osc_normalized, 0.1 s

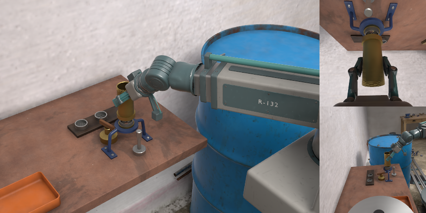R 637 214 183, 70 6 -71, -8 100 0, 49. Camera -279 803 929, 64 -50 -58, -61 -79 1

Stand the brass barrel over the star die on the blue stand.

[-0.002, 0.002, -0.022, 0.000, 0.000, 0.000, 0.17]
